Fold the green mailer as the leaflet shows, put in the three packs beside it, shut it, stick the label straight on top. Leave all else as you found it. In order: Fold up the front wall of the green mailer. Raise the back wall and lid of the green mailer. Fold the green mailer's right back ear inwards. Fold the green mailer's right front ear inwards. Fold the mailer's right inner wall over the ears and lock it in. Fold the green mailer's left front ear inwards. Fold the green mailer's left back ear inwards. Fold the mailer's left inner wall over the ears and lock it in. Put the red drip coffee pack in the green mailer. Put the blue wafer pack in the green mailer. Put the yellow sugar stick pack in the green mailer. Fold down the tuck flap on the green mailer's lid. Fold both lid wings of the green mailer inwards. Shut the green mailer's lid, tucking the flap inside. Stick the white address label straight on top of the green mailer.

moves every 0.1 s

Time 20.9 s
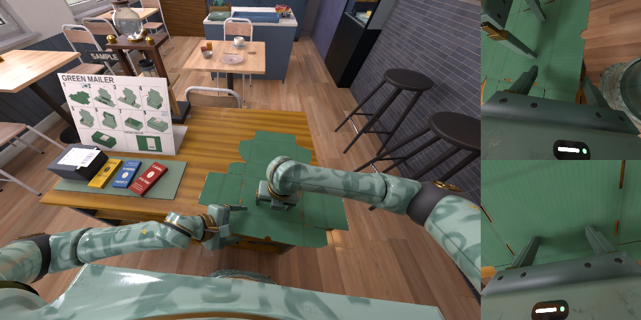C553 R528635302501600506598500480090e597578279 L502636287571566526483551416085e392596259 E506553

hold
hold
R501506498 L501497505
R501507498 L502493508
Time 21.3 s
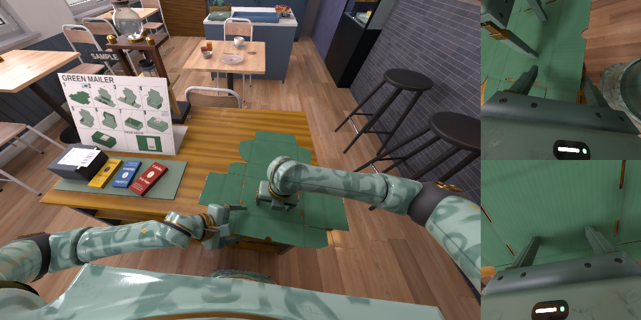C553 R528635302501600505598500480090e597578278 L502635288571566526484551416085e393595260 E506553

L502488508
L501483506
R501506498 L501482503500499500500
R501505498 L500484499500499500464
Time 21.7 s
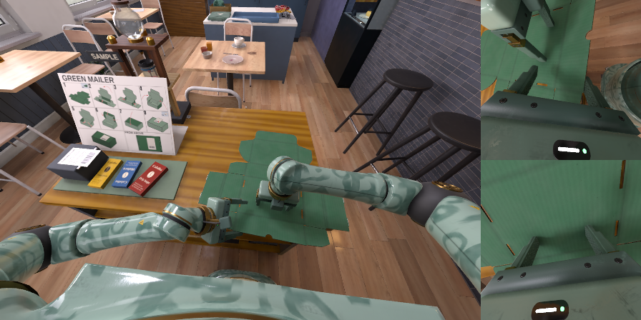C553 R528635302501600505598500480090e597578278 L503629290570566526483551415086e393594263 E506553

R501502498 L500490497
R501499498 L500495499501500500460
R500495497 L501498502502500499460
R499493498 L501500501503500499460
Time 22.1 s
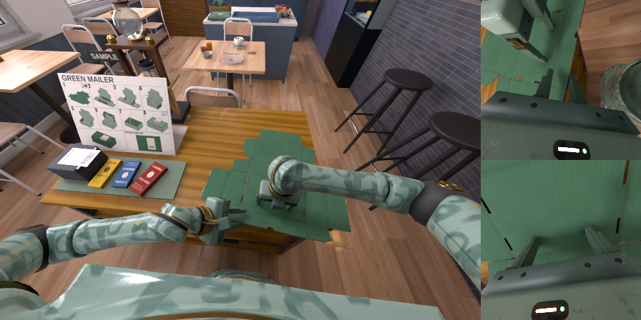C553 R529634302501600505598500479090e598577278 L502627289571566526483551416015e392594263 E506553

R499496497 L500500500502499500485
R500498499
hold
hold
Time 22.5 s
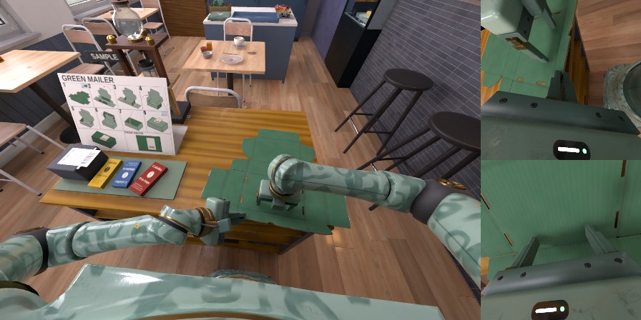C553 R528633301501600505598500480090e598576279 L502626289571565529484554417005e392594262 E506553

R500507500 L500502499
R500514500 L500502500498500500500
R500511499 L502502504496501500500
L504502507495502500510
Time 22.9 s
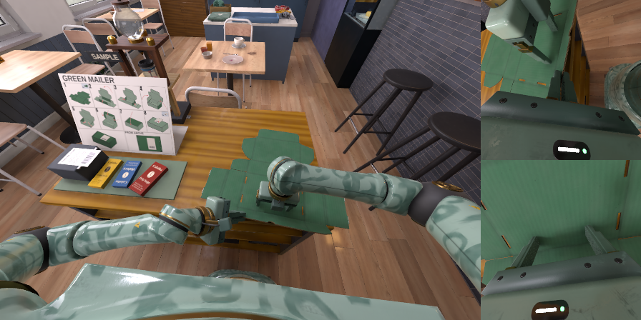C553 R528635302501600505598500480090e597578279 L503626290571565528483554417004e393594264 E506553

L506503511494502500508
L508502513495502500500
L505501509
R500507498 L502500504500500500487
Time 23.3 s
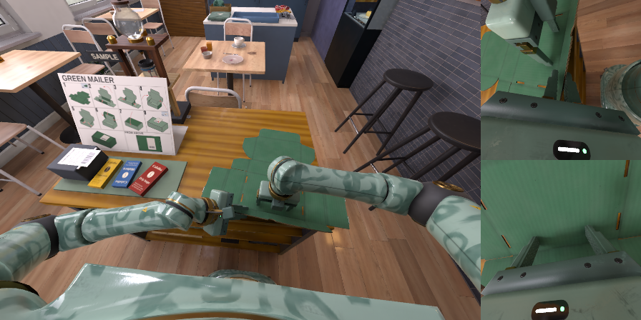C553 R529635302501600505598500479090e597577279 L505627293571567522481549415013e394592269 E506553

hold
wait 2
R500506498 L500501501500500500500
R500499498
R500493498
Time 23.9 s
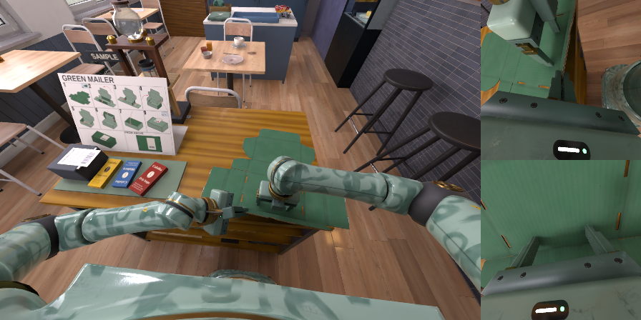C553 R528635301501600505598500480090e597577279 L505626294571566523481550416003e394592268 E506553

R500492500
R500495500
hold
hold
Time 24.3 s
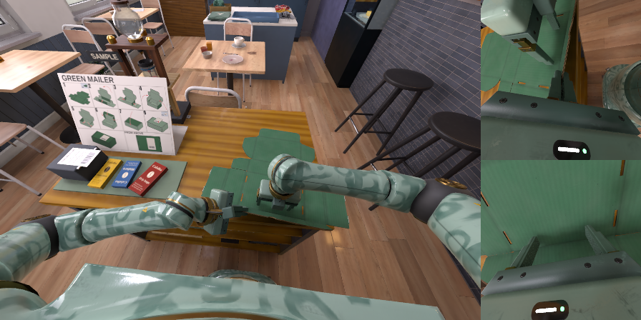C553 R528633301501600505598500480090e598576279 L505626294571566523481550416003e394593268 E506553

R501495515498505506460 L497500501499499501500
R503491530496510512460 L494499504498498501500
R504490537495512515460 L492499506497497501500
R503492537495512515460 L492499506497497501500
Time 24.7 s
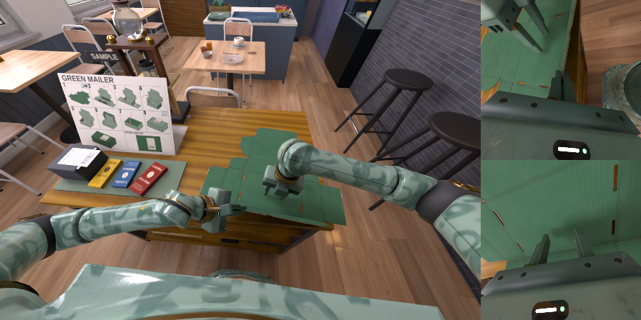C553 R529630311487599500594512469045e601575278 L503626295571567524482549415003e393591268 E506553

R504496537496512515460e502505495 L492500507496497501500
R504499536496511514484e499508496 L492500507494497501500
R504501536496511514500 L492500507494496501500
R503502537496512514500 L492500506494496501500
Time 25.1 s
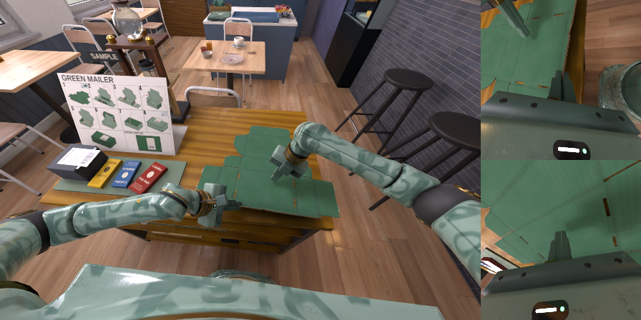C553 R531629327466594497583529452000e600577276 L499625298569569523486543411003e391589269 E506553

R503502537496512514500 L493501506494497501500
R503502536496512514500 L493501506494497501500
R503504532496510513500 L493501506495497501500
R502507526497508510500 L494501505495497501500
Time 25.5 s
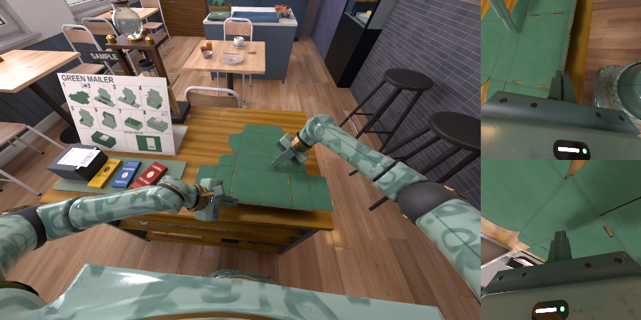C553 R533629341449586498568539438000e595579279 L497625301567571521489537408003e389586271 E506553

R501511515498505505500 L496501503
R500514505 L498499501
R499510500 L500492502497500500500
L501483504495500500500
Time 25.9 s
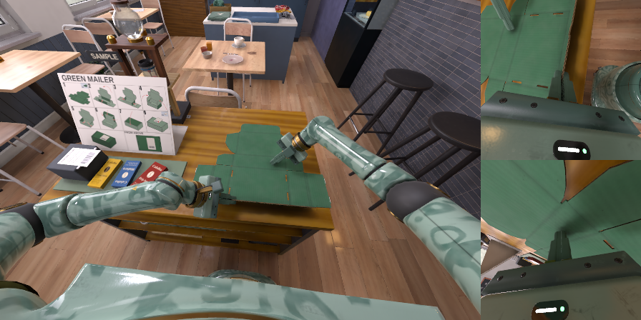C553 R533633347442582499561543434000e591580281 L495624302566572519490533406003e389585273 E506553

R500505499500500500500 L502469509494500501500
L502457516494500501500
L503454524494499500500
L504456530493499500500
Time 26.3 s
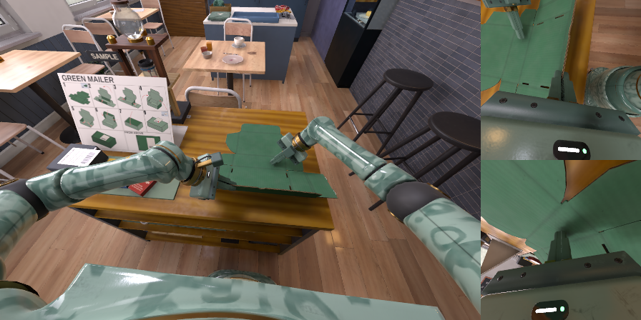C553 R533633347442581500561544434000e591580280 L496608308566575510489523403003e390576283 E506553

L505461537494499501500
L505466541495498500500
L505475535497498500500
L503486524499498500500
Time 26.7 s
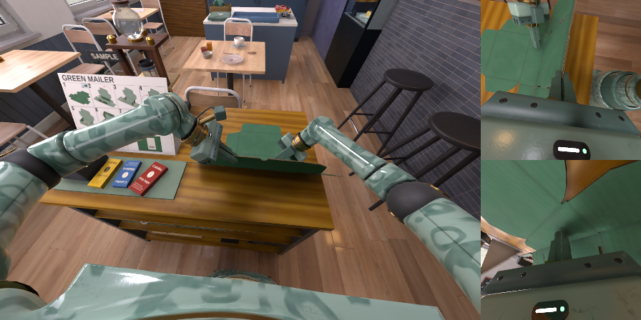C553 R533633347442581500561544434000e591580280 L497593322565576502489512401003e396566294 E506553

L501503500502498500500
L499517479505498499500
L498529467507498499500
R499504497 L498534466507499499500
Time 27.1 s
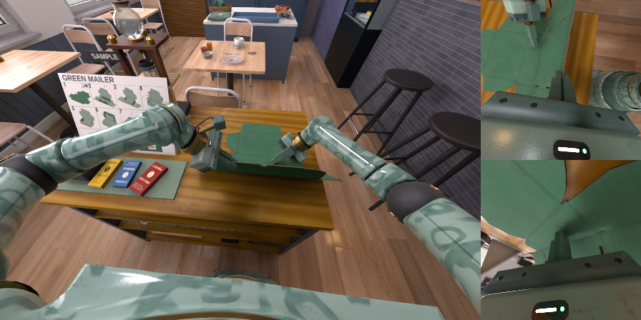C553 R533633348442581500561544434000e591580280 L497597318565576506489516402003e393570290 E506553

R499495497 L498532473505499500500
R501484497499500500500 L499525481503499500500
R513477500500503503500 L499517488502500500500
R527477502501507506500 L499512492
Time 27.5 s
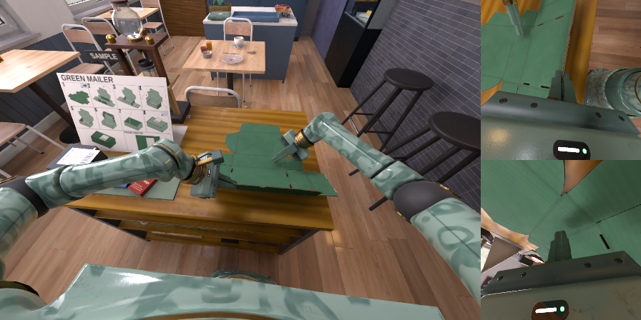C553 R536627347441580501559544432000e595578279 L496610306566574512491524403003e390576282 E506553

R540483503501510509500 L500510494
R548488505501512511500 L500511495
R549491506501513512500 L500510496
R545493508501514512500 L499510496499500499500
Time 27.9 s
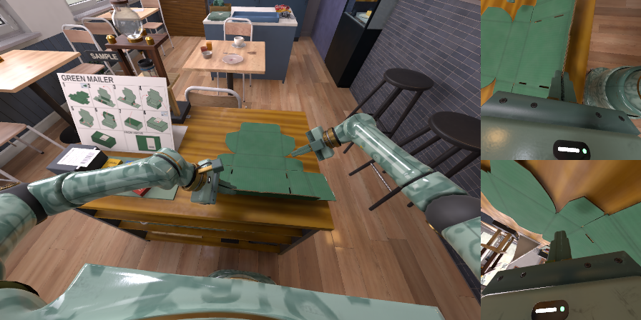C553 R554621349430570514539553425000e607578270 L496614305566574512490524404003e390578280 E506553

R536498513501514512500 L499509496499500497500
R527502519502514512500 L498507496499500496500
R522505522502514512500 L498507497499500495500
R518506523501514512500 L498507497499499495500
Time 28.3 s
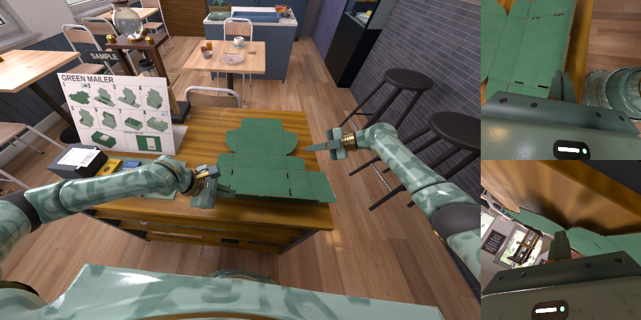C553 R568621356423556530512560421000e607580268 L495617303570571512491525404003e387580276 E506553

R509509523501514512500 L498504498498499494500
R497512524502513511500 L498501499498500492500
R485512522501510508500 L499499500499500493500
R475509518501508506500 L499499500499500494500
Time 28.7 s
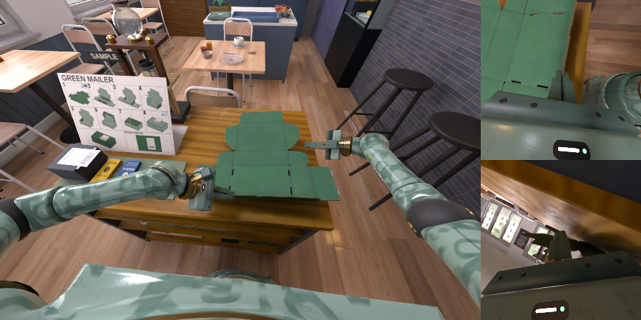C553 R568626366422542545488561422000e599583272 L494618303576565511494525403003e385580272 E506553

R467505512
R462502506
R463500504
R467500502
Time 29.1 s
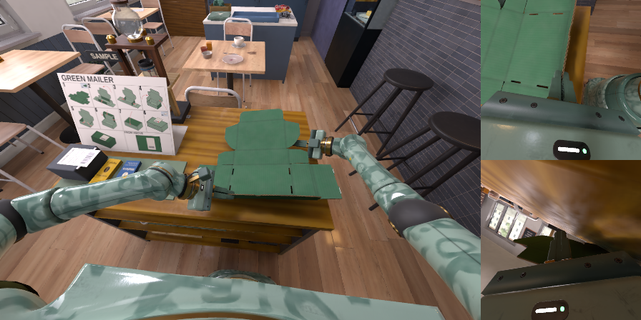C553 R555627370422540548483561423000e593587273 L494618303577563511494525403003e384579272 E506553

R478499501
R487499500
R494500500
R498500500
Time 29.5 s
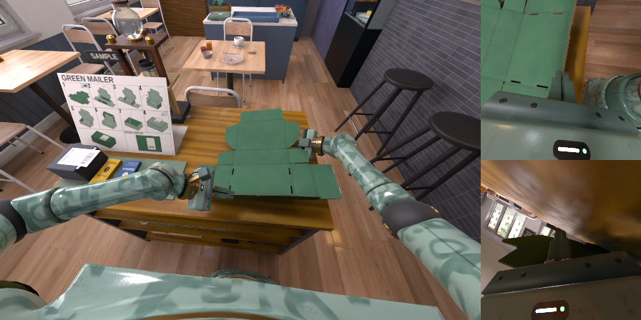C553 R547627370422540548483561423000e591588273 L494618303577563511494525403003e384579272 E506553

hold
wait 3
L501500498
hold
hold
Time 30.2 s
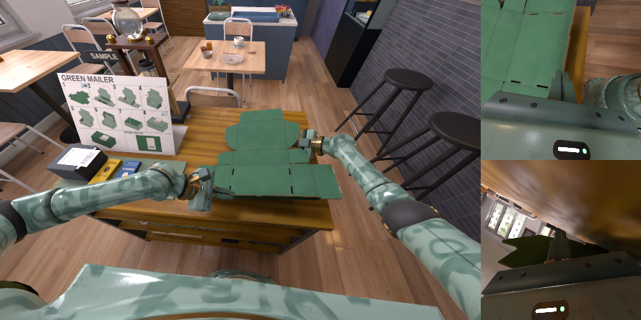C553 R546627371422540548483561423000e591588273 L494618303577562511494525403003e384580271 E506553

hold
R500490500505494499500 L501504500495500503500
R500480500510489499500 L502509501492501508500
R500477499512486498500 L502510502491501509500
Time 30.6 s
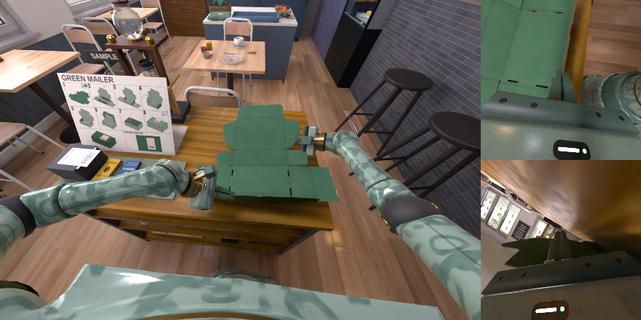C553 R547622370418537544492569428000e590587275 L495621303573568506493517402003e386580274 E506553

R499476497512485498500 L502510502492501508500
R498476494512485497500 L502509502493501507500
R498477492511486497500 L502508501493501507500
R499478489511486498500 L501506501494501506500
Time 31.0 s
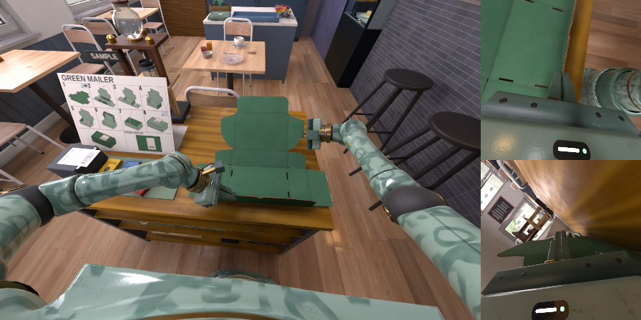C553 R546612368411534531510580441000e590582279 L496624304566575499491506401003e391580280 E506553

R499479485511485498500 L501505501494501504500
R498480482512485498500
R497481480512486498500 L500504500497500501500
R497485476513487498500 L499504499500500500500
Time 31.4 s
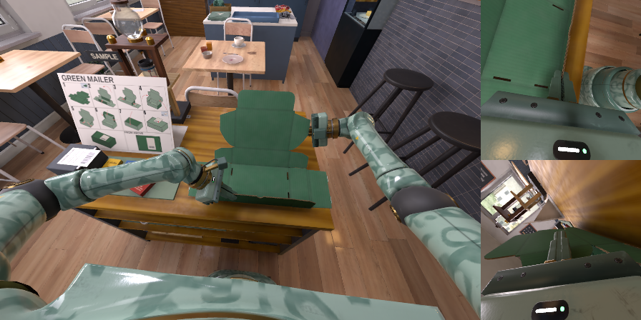C553 R545604360407532518523589461000e593581278 L496624305564576495490501400003e393579283 E506553

R497487472514488498500 L499504498503500500500
R497492469515489497500e518508479 L499505498506500500500
R496495467515490497500 L499504497507499499500
R496499466514491497500 L499503497509499499500
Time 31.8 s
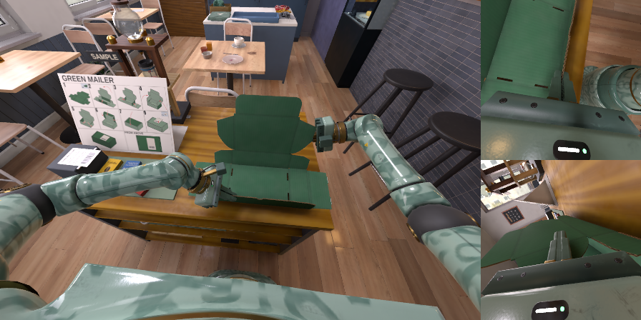C553 R544601346406533511532594486000e600585269 L496625304565576502490512401003e391580281 E506553

R496503464511491497500 L500500496511499499500
R496506462505491497500 L500492497512500499500
R495510461500491497500 L500483499514499499500
R496511466497492498500 L500480500513499499500
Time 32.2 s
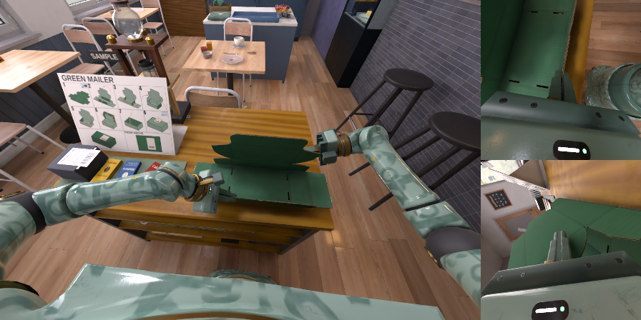C553 R543604330407537502537593497000e606589259 L495620302566574516490529405003e389581277 E506553

R498509476497494499500 L501482501509499498500
R499504492498498500500 L501491501
R500500508500502500500 L500502500
R503496527501507500500 L499514499499499500500
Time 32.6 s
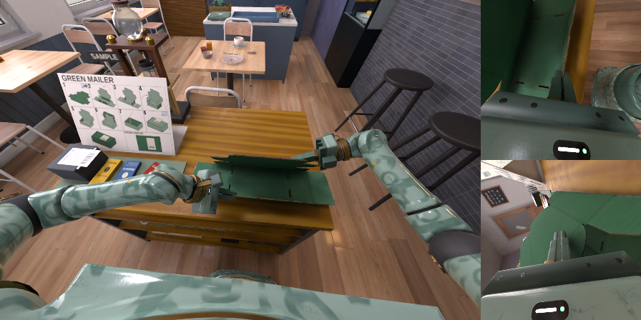C553 R542606330407537501537593496000e607589257 L496619302567572520490534407003e388581276 E506553

R505495540500512500500 L499520498497500500500
R507499543497515500500 L500518498497499500500
R510506537494515500500 L500512499498499500500
R515515526494512497500 L500506499
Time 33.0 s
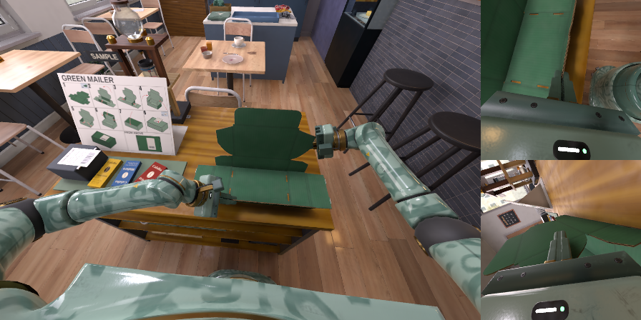C553 R546607346409538517535592483000e603588264 L496625302567572518491532406003e389583274 E506553

R520522516496508494500 L500504500
R521527510497505493500
R520529506499503491500
R515528500503499488500
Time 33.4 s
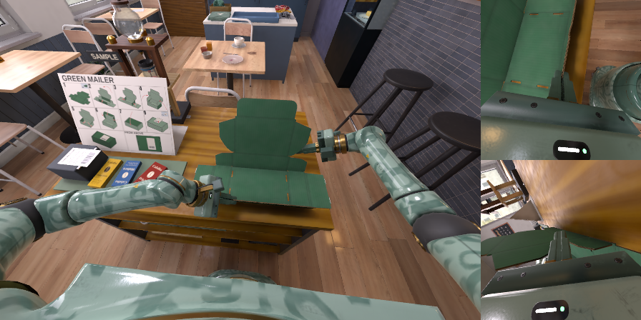C553 R555619350415549521545587478000e602587266 L496625302567572518491532406003e389584274 E506553

R511527494507496486500
R508525492508495486500
R506524491507494488500
R503520492504495491500
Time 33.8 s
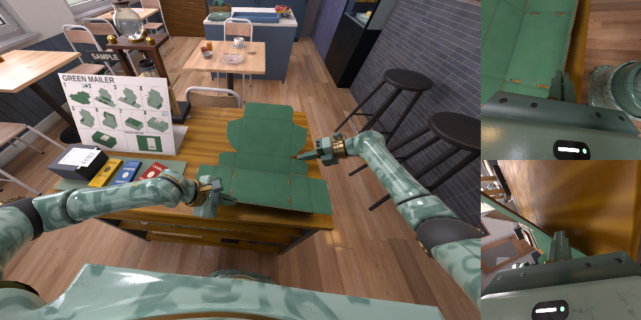C553 R559627348424561522561579492000e604588264 L495625301567572514487531406003e389583275 E506553

R500515494502497494500 L501504504500496501500
R497509495
hold
hold
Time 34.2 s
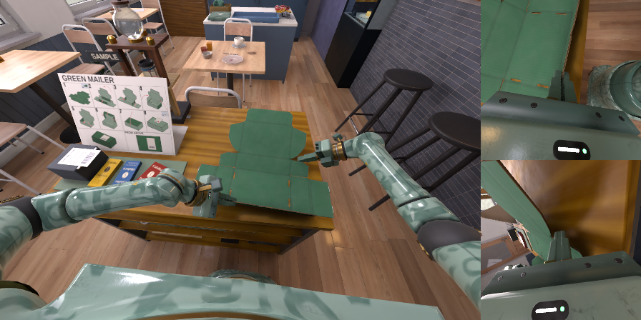C553 R560629347426563523564577494000e604588262 L495625301568572514487530405004e388582275 E506553

R503503499
R512502504
R520500507
R524497507
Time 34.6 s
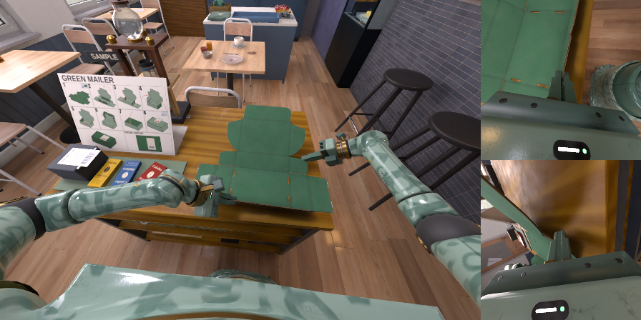C553 R565629349426563521564577494000e604587265 L496625302566573517490532406003e389583274 E506553

R525496506
R524497504
R518498503
R510498501
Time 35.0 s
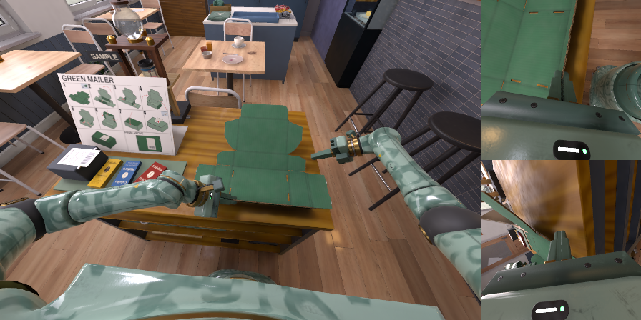C553 R574628351426563521564577494000e604583268 L496625302566573518490532406003e389584274 E506553

R504499500
R501500500
hold
hold
R498499504495505504500 L499502500498500499500
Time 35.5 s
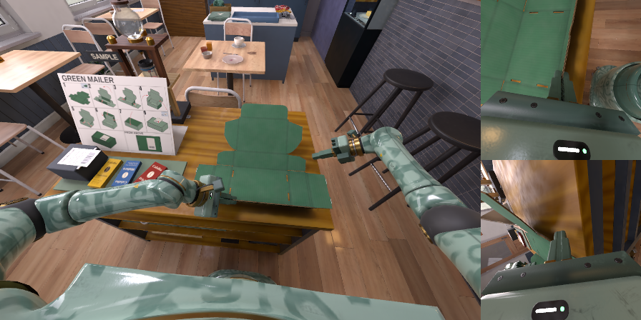C553 R575628351426563521564577494000e605583268 L496625302566573518491532406003e389584274 E506553

R497499509491511508500 L499501500497500498500
R496499511490513509500 L499500500
R496498510490513509500 L499499500497500499500
R497498510490513509500 L500498499497500498500
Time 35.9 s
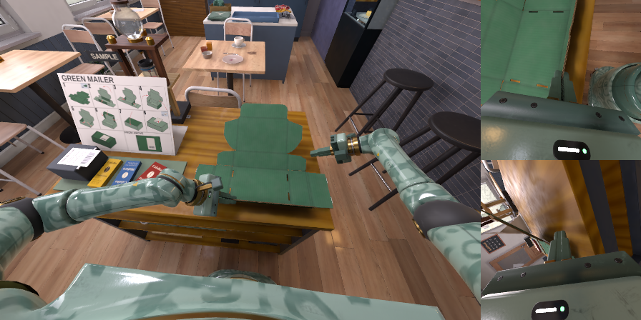C553 R573628355422557526550582472000e602582271 L495625302567572516491530405003e388583274 E506553

R497498510490513509500 L500498499498500497500
R497498510490513509500 L500497500
R497498510490513509500 L500497500498500498500
R497499511490512509500 L500497500498500498500
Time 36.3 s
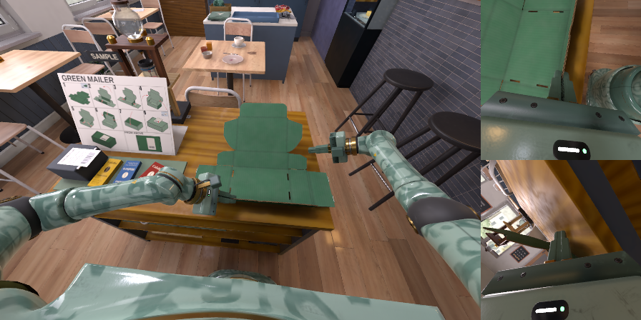C553 R572627359420550533532581451000e600582272 L495624302569571514491528404003e388582274 E506553

R497499511490512509500 L500497500498500498500
R497498510490513509500 L500497500498500497500
R498499510490513509500 L499497500
R498499510490513510500 L499497499498501498500
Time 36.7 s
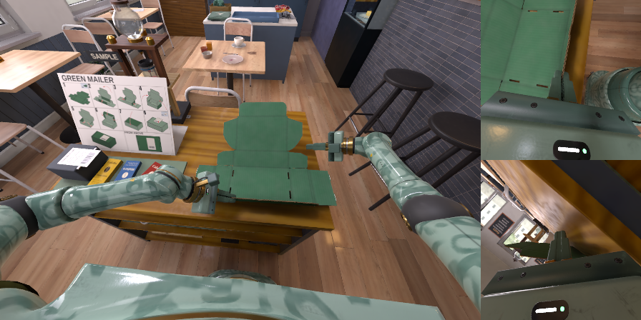C553 R571627364420545540510576435000e598583274 L495623302571569513492526404003e387581274 E506553

R497498511490513510500 L500497500498501498500
R496499510490512508500 L500498500499500498500
R492499509491511507500 L500497500499500498500
R479499507495507505500 L500498500499500498500
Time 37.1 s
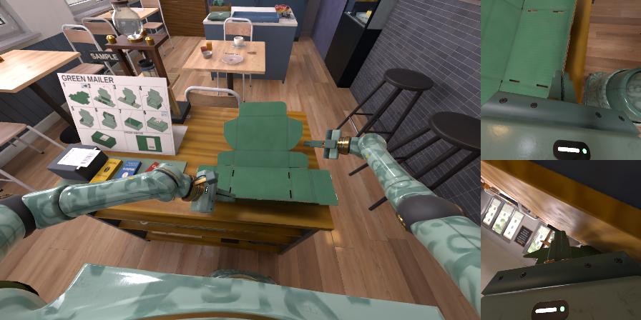C553 R569626368422541548488565425000e596584274 L495622302572568511491525403003e386580274 E506553

R466499505
R458499504 L500500499499500499500
R458497504502499500500
R468493502504496499500 L501500500498500501500
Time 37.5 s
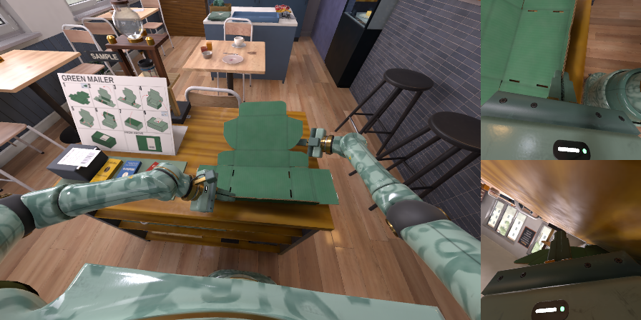C553 R553626371422540549485564425000e592588273 L495621303573568511492524403003e386580274 E506553

R480486500507492499500 L501501500496500503500
R492481499510488499500 L502503501494500504500
R497479497511486498500 L502504502493501504500
R499478495511485498500 L502506502493501504500
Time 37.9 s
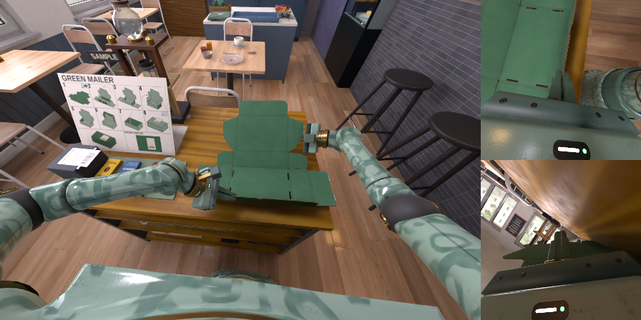C553 R547618370416536541498574433000e590586276 L495623303569572505490516402003e389579278 E506553

R499478492511485498500 L501506502493500504500
R499478489511485498500 L501505502494500504500
R499479486511485498500 L501504501495500503500
R498480483511485498500
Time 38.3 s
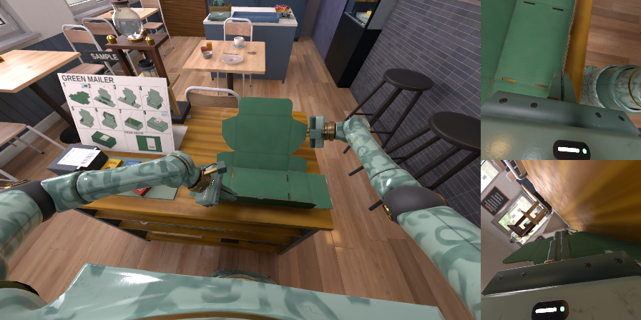C553 R547610367410533530513583445000e591582279 L496624304565576499489508401003e392579282 E506553

R497481480512485498500 L500503499
R497484475513486498500 L500503498502500499500
R497487472514488498500 L500502497504500499500
R497490469515489498500 L500501497506500499500
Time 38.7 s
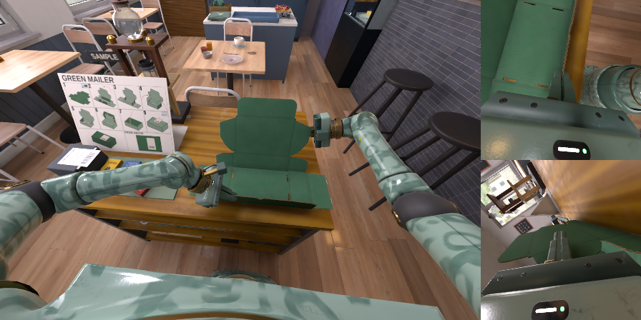C553 R546602356407532516527591469000e595584275 L496624304565576501489511401003e391579281 E506553

R496492468515490497500 L500497497507500499500
R496496466514491497500 L500490497509500499500
R496500464512491497500 L500482498511500498500
R496505462506491497500 L500472502512500498500
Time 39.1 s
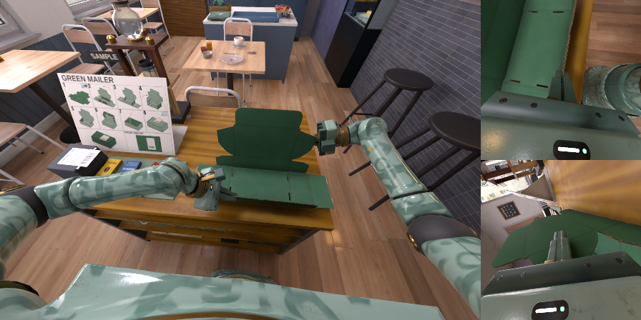C553 R544601341407535510534594493000e602589263 L496621303566575511489524404003e390579279 E506553

R496508462500492497500 L501465506513500498500
R497510467498493499500 L502467509511499498500
R497509474498494500500 L502473509508499498500
R498507483498496500500 L501482507506499498500
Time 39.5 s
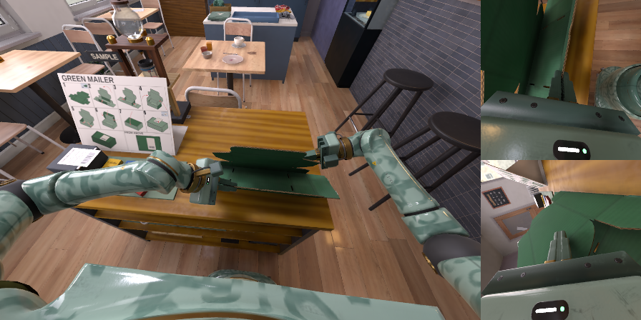C553 R543604327407537501537593496000e606591256 L496608306566572522489539408003e389576281 E506553

R499505490 L501489505
R499503495499498500500 L501494504
hold
L500498502
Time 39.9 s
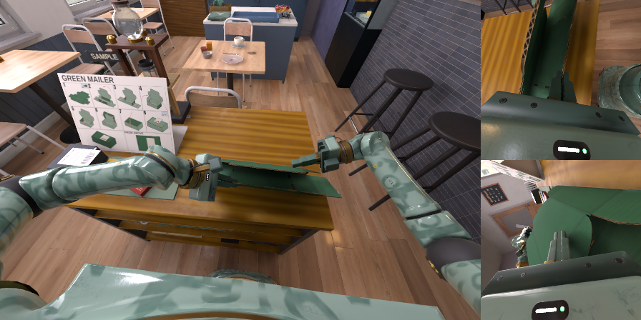C553 R543606325407537498537593496000e606591255 L496605307566571523487541409003e389575282 E506553

hold
R499500503500501500500 L500501500
R501497520501505500500 L500517494499498498500
R504494539502510499500 L499533487496498499500
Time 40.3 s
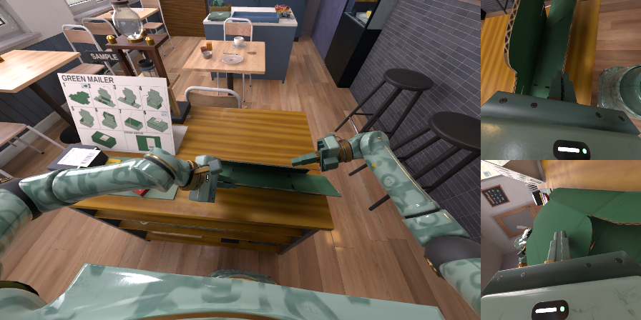C553 R543605328407537501537593495000e605591256 L496608306567571523489540409003e389576281 E506553

R505498546499514500500 L498539487494499500500
R506503543494516501500 L499535492493500500500
R507508537491516501500 L500528495494500500500
R506511533489515501500 L499520497496499500500
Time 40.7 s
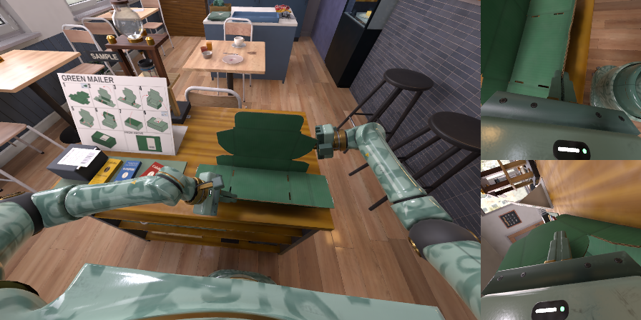C553 R545606346409537518534592481000e601590264 L496623302566573517489532406003e389582276 E506553

R505513527488514502500 L499510498
R506513523487513502500 L500503499499500500500
R505513520487512502500
R505512517489511501500
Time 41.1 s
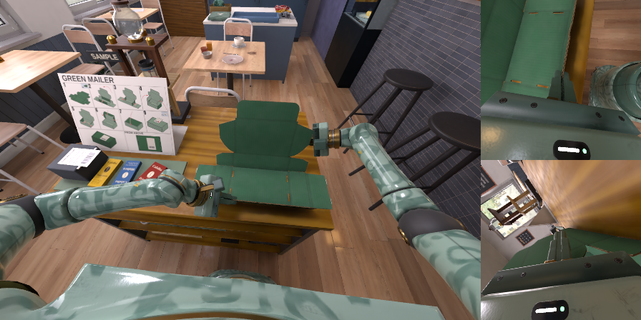C553 R548612356412538527525587459000e597588269 L496625302566573517490532406003e389582275 E506553

R503509511492507501500
R502504507496504500500
hold
hold
